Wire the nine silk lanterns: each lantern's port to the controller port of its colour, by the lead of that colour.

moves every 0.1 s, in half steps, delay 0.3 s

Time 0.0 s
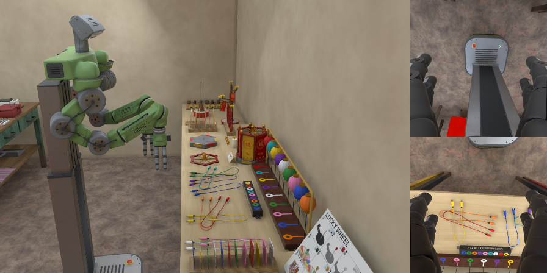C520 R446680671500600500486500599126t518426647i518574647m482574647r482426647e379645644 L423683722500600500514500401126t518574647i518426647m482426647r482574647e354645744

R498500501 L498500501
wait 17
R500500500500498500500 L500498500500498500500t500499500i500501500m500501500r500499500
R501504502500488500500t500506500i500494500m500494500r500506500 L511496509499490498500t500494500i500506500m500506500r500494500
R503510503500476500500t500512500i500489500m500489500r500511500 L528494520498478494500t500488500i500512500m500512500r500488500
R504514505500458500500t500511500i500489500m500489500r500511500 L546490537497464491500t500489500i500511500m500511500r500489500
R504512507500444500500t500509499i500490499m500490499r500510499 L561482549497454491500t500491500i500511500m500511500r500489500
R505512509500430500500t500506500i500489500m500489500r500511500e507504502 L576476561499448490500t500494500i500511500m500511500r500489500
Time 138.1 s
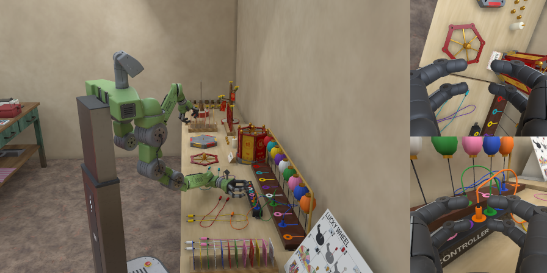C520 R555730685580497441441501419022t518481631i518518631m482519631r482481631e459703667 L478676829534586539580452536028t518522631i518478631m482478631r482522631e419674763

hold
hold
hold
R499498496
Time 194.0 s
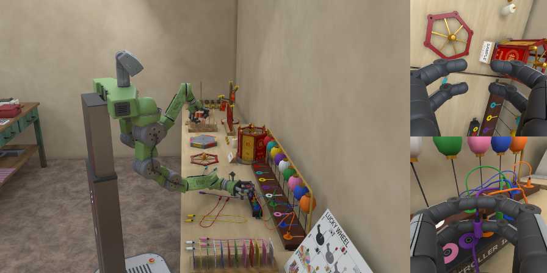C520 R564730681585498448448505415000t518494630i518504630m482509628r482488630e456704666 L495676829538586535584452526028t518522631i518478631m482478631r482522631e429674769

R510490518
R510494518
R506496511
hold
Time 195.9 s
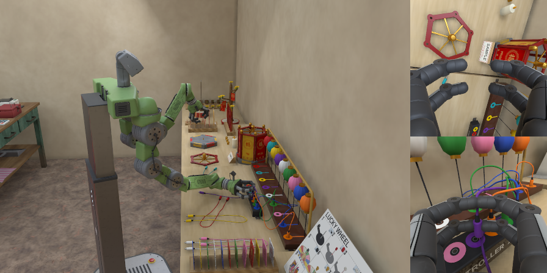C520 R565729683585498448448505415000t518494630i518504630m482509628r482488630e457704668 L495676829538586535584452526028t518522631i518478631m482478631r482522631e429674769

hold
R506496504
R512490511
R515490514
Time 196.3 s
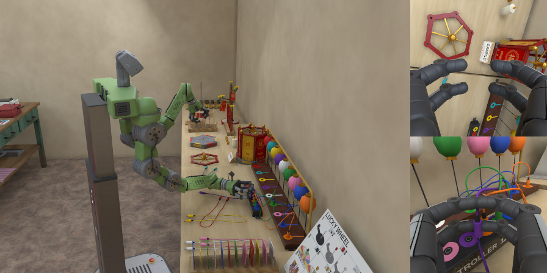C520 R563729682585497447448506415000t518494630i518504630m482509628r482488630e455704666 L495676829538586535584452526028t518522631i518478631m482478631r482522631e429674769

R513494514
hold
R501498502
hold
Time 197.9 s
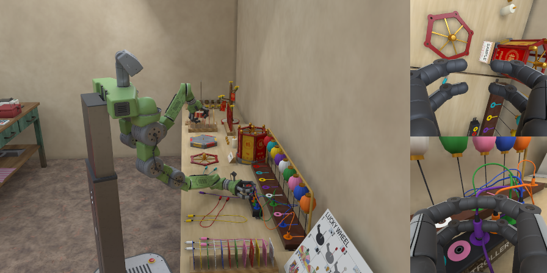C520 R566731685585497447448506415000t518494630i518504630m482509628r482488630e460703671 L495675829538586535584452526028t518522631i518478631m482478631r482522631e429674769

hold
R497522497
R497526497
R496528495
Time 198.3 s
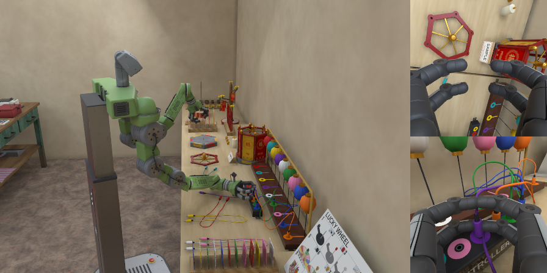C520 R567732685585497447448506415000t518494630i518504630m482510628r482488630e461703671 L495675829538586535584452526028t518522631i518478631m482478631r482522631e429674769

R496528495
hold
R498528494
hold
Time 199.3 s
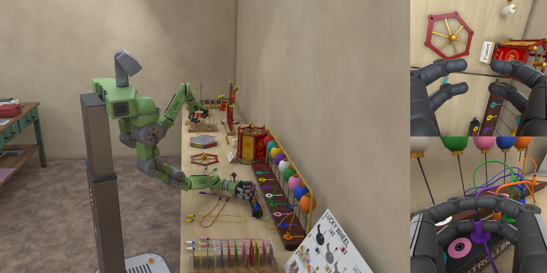C520 R567732685585497448448506415000t518494630i518504630m482510628r482488630e461703672 L494675829538586535584452526028t518522631i518478631m482478631r482522631e429674769

R497498497
hold
R497502497
R497506499
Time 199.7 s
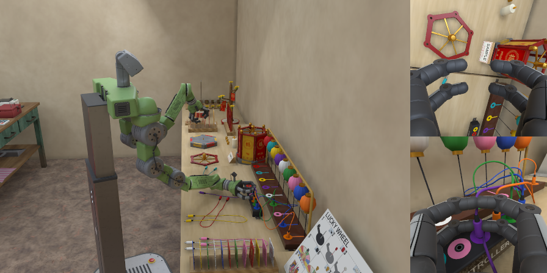C520 R567732685585498447448505415000t518494630i518504630m482510628r482488630e460703671 L495676829538586535584452526028t518522631i518478631m482478631r482522631e429674770

hold
hold
R499506496
hold
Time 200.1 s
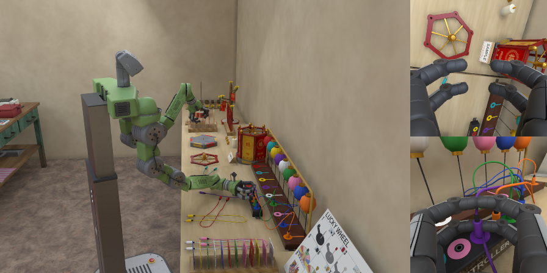C520 R566732685585497447448506415000t518494630i518504630m482509628r482488630e460703671 L495675829538586535584452526028t518522631i518478631m482478631r482522631e429674769

R499500498
hold
hold
hold
R499498498
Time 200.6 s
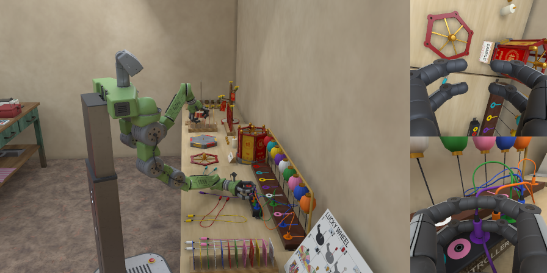C520 R566732685585497447447506415000t518494630i518504630m482509628r482488630e460703671 L495676829538586535584452526028t518522631i518478631m482478631r482522631e429674769

hold
hold
hold
hold
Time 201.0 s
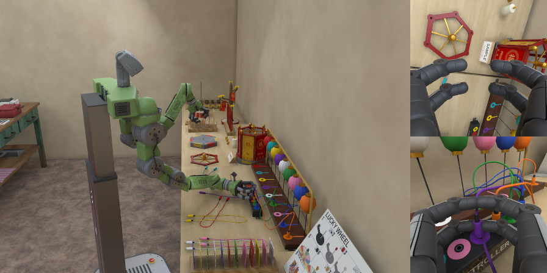C520 R567732685585497447447506415000t518494630i518504630m482509628r482488630e460703671 L495676829538586535584452526028t518522631i518478631m482478631r482522631e429674769

Rt501519484i500472474m500472479r500530476
Rt501507493i500488489m500486492r500517489
Rt500492499i500508498m500503500r500499498
Rt500488500i500514500m500509502r500493500
Rt500488501i500515501m500510502r500493500
Rt500493502i500510502m500508502r500494501
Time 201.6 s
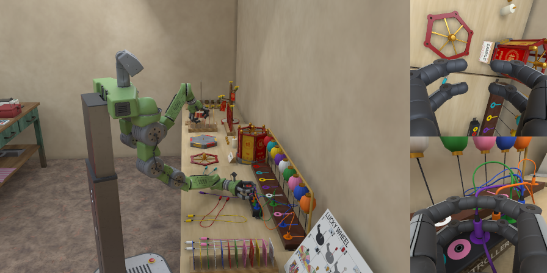C520 R567732685585497447447506415000t518492630i518505630m482510629r482488630e460703671 L495676829538586535584452526028t518522631i518478631m482478631r482522631e429674769

Rt500498501i500504501m500503501r500498501
R497500499t500501500m500499500
R491502503i500499500r500501500
R478502510
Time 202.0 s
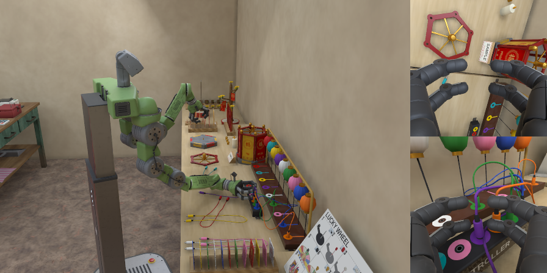C520 R567732685585497447447506415023t518480631i518519630m482520631r482481630e460703671 L495676829538586535584452526028t518522631i518478631m482478631r482522631e429674769

R464500519
R452494527
R449484530
R450474528
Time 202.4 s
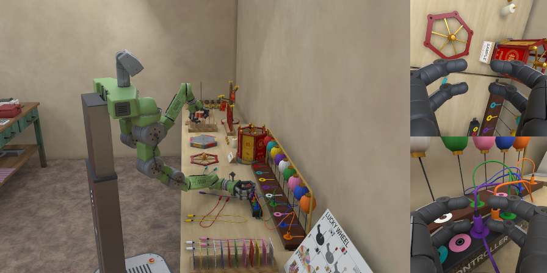C520 R564732687585497447447506415021t518481630i518519630m482519631r482481631e459704671 L495676829538586535584452526028t518522631i518478631m482478631r482522631e429674769

R458462525
R465454521
R479462512
R491482503
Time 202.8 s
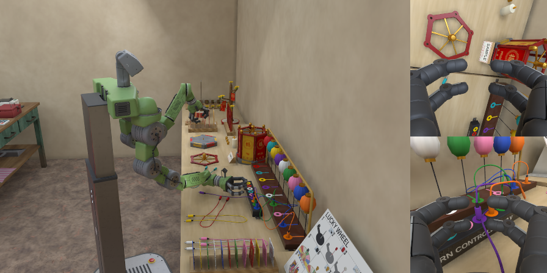C520 R553728693585498448448506415021t518482630i518518630m482518631r482481631e454704670 L495676829538586535584452526028t518522631i518478631m482478631r482522631e429674769

hold
hold
hold
R497498497
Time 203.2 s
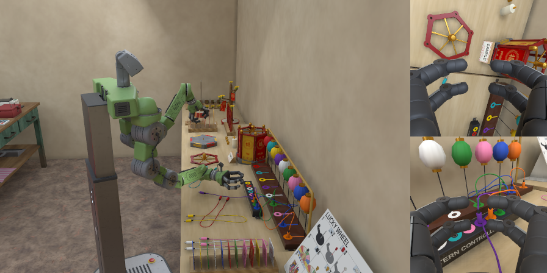C520 R549722696585497447448506415021t518482630i518518630m482518631r482481631e451703669 L495676829538586535584452526028t518522631i518478631m482478631r482522631e429674769

R494488494504504507500
R488478489510510518500
R476476487519514530500
R464482487526516544500
R446492497532514557500
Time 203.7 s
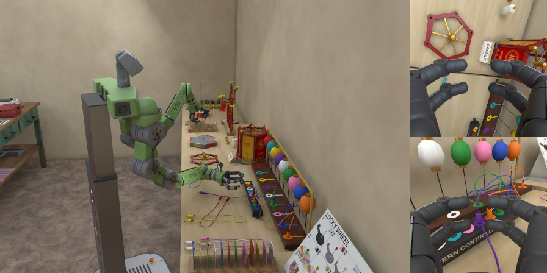C520 R549722695584500446446506416021t518482630i518518630m482518631r482481631e451703669 L495676829538586535584452526028t518522631i518478631m482478631r482522631e429674769

R430502507535512566500
R417512518537506572500
R414518525538500574500
R412524532539494571500
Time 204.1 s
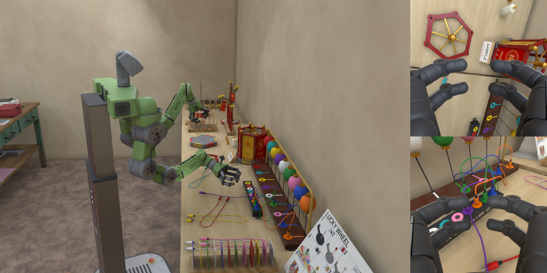C520 R541719693573534441437501422021t518482630i518518630m482518631r482481631e449698668 L495676829538586535584452526028t518522631i518478631m482478631r482522631e429674769

R412530539542488568500
R414536544545484565500
R421542546549480562500
R440544540547478550500
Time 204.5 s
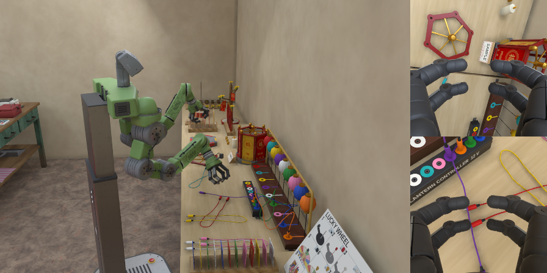C520 R525723698548575453439490422021t518482630i518518630m482518631r482481631e449690666 L495676829538586535584452526028t518522631i518478631m482478631r482522631e429674769

R458546531538480536500
R476544517521488518500
R489538506508496506500
R496522499
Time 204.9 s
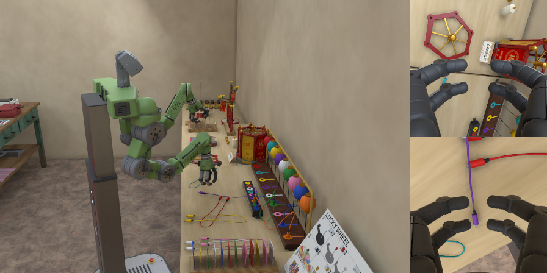C520 R505733709508599490457494410021t518482630i518518630m482518631r482481631e448691662 L495676829538586535584452526028t518522631i518478631m482478631r482522631e429674769

hold
R499500498
hold
R499502498
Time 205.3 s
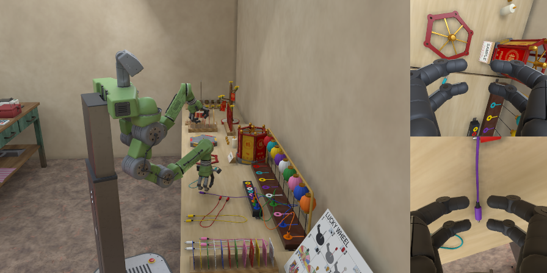C520 R502741712500600499462500407021t518482630i518518630m482518631r482481631e447696660 L495676829538586535584452526028t518522631i518478631m482478631r482522631e429674769

R497518499501500502500
R496534501501498502500
R496538501
R498534501
R499526498502500499500
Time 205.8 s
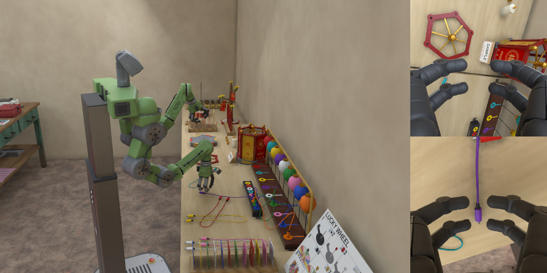C520 R501743712500600500462500407021t518482630i518518630m482518631r482481631e447696660 L495676829538586535584452526028t518522631i518478631m482478631r482522631e429674769

R499518498
hold
hold
hold
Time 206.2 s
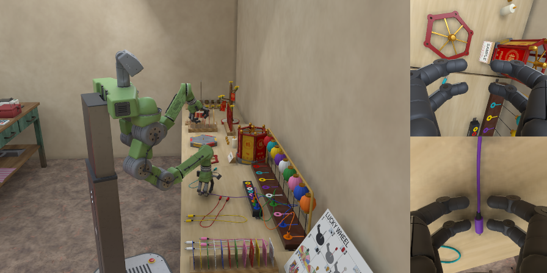C520 R501750712499600500463499407021t518482630i518518630m482518631r482481631e447700660 L495676829538586535584452526028t518522631i518478631m482478631r482522631e429674769

Rt500504500i500495500m500495500r500505500
hold
Rm500495500r500505500
Rt500503500i500496500m500495500r500505500
Ri500496500m500495500r500505500
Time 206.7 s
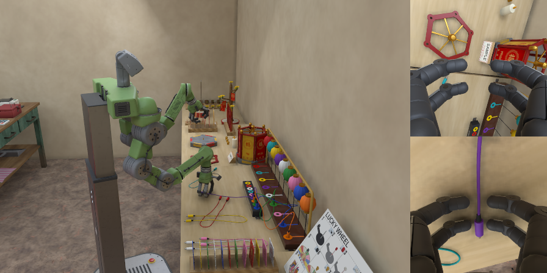C520 R501751713499600500463500407019t518483630i518517630m482517630r482482630e447700660 L495676829538586535584452526028t518522631i518478631m482478631r482522631e429674769

Rt500503500i500496500m500501500r500499500
Rt500504501i500496501m500501500r500499500
Ri500496501
Rt500504500i500495500
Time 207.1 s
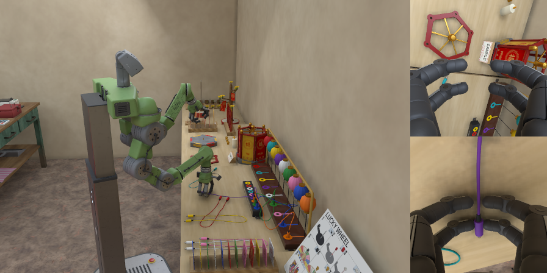C520 R501751713499600500463500407009t518487630i518512630m482513631r482487631e447700660 L495676829538586535584452526028t518522631i518478631m482478631r482522631e429674769

Rt500504500i500495500
Rt500504500i500495500
Rt500500499i500498499m500499499r500501499
Rt500509493i500485489m500485491r500516491
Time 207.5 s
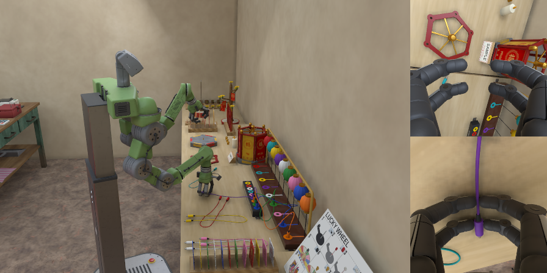C520 R501751713500600500463500407001t518491631i518508631m482514631r482486631e446700660 L495676829538586535584452526028t518522631i518478631m482478631r482522631e429674769

Rt500518485i500473477m500473480r500527480
Rt500523480i500467468m500467471r500533471
Rt500520484i500471473m500469474r500531473
Rm500469475
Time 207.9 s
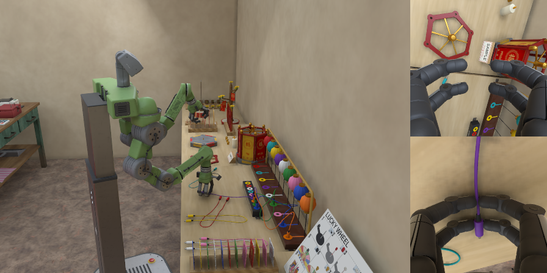C520 R501751712500600500463500407000t518491630i518507630m482512630r482488630e446700659 L495676829538586535584452526028t518522631i518478631m482478631r482522631e429674769

Rr500531474
Ri500470472
hold
Rt500520484r500532474
hold
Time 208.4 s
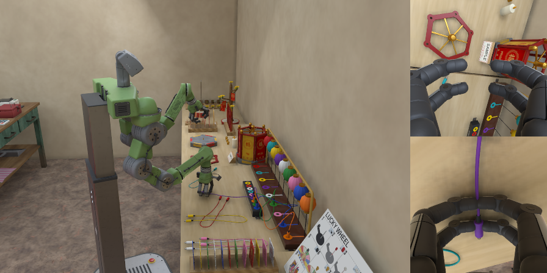C520 R501751712499600500463500407000t518495628i518504628m482510628r482489629e446700659 L495676829538586535584452526028t518522631i518478631m482478631r482522631e429674769

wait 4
R499496498
R499492498
R497482499
R497468499
R499454498
R499446498
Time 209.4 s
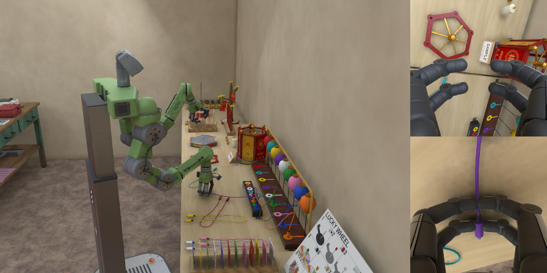C520 R501750712500600500463500407000t518495628i518504629m482510628r482489629e446700660 L495676829538586535584452526028t518522631i518478631m482478631r482522631e429674769

R499454498
hold
R497494499
hold
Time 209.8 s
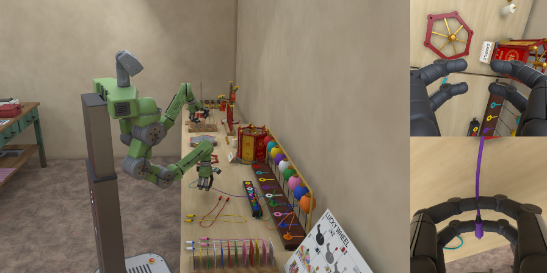C520 R501740712500600501463500407000t518495628i518504629m482510628r482489629e447696660 L495676829538586535584452526028t518522631i518478631m482478631r482522631e429674769

hold
R499500498
R501488497
R508470497499502496500
R523456494495506487500
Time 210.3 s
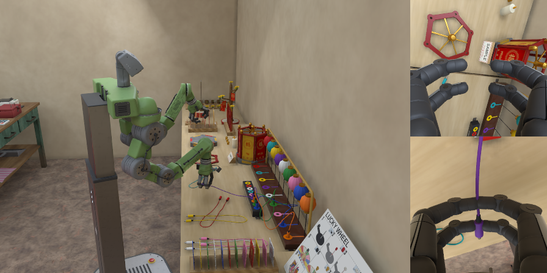C520 R501739712499600500463500407000t518495628i518504629m482510628r482489629e447695660 L495676829538586535584452526028t518522631i518478631m482478631r482522631e429674769

R547448490491514474500
R573448490490514459500
R597456492491508450500
R610464494492502446500
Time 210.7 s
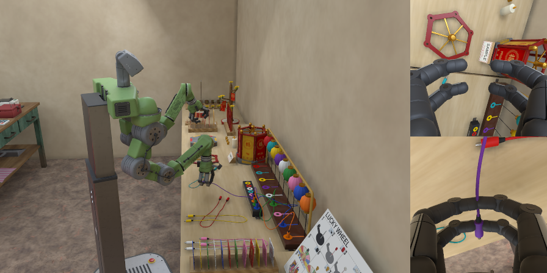C520 R504733712504600499461500408000t518495628i518504629m482511628r482489629e448692661 L495676829538586535584452526028t518522631i518478631m482478631r482522631e429674769

R617472496493500443500
R618480498493496441500
R618486500491492442500
R620490503491486442500
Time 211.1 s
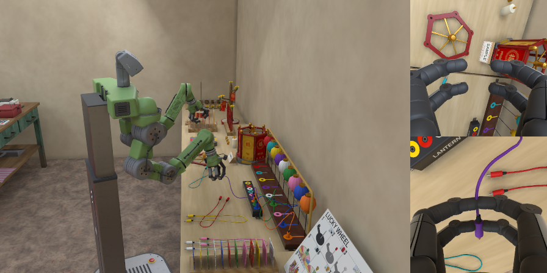C520 R524724710536593492456509410000t518495628i518504629m482510628r482489629e451694665 L495676829538586535584452526028t518522631i518478631m482478631r482522631e429674769

R621492507490482440500
R622498509487480437500
R620502512482476434500
R610506519478470436500
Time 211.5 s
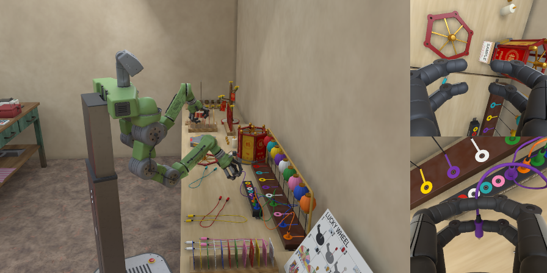C520 R551720711570570489467519408000t518495628i518504629m482511628r482489629e454700667 L495676829538586535584452526028t518522631i518478631m482478631r482522631e429674769

R594512523475468439500
R568516525477470451500
R539520522480472467500
R520522516487478479500
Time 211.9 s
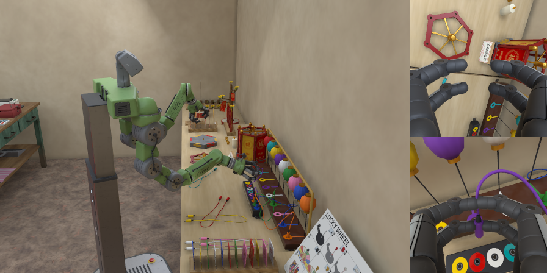C520 R577719715595531497491516402000t518495628i518504629m482511628r482489629e458705668 L495676829538586535584452526028t518522631i518478631m482478631r482522631e429674769

R513526508492488490500
R508518504496494495500
R504508499
hold
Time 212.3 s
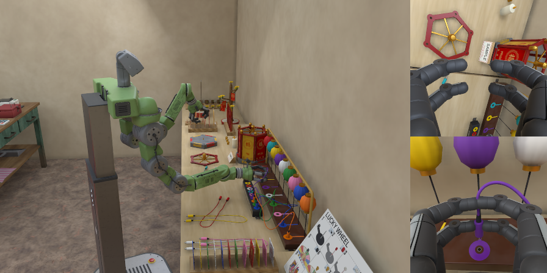C520 R588722720599506512512502401000t517495628i518504629m482511628r482489629e463708668 L495676829538586535584452526028t518522631i518478631m482478631r482522631e429674769

R499498498
hold
R497506499
R497522499
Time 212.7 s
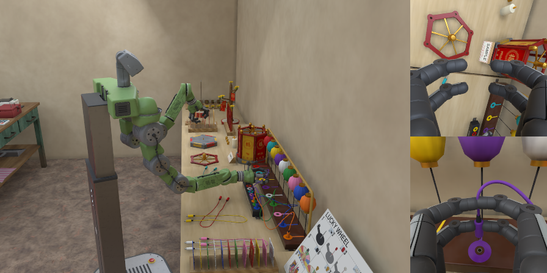C520 R590725721599504515515500401000t517495628i518504629m482511628r482489629e464708669 L495676829538586535584452526028t518522631i518478631m482478631r482522631e429674769

R497530499503500501500
R497526499
R499518498
R497516497
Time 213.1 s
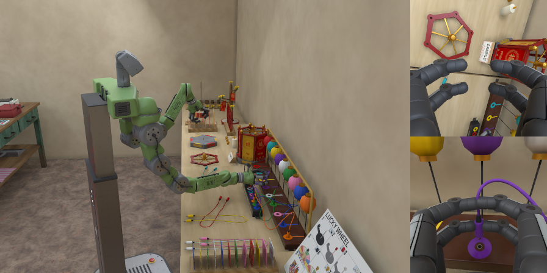C520 R589728721599504515515500401000t517495628i518504629m482511628r482489629e465709669 L495676829538586535584452526028t518522631i518478631m482478631r482522631e429674769

R499512496
R497514499
R496518499
R496526499
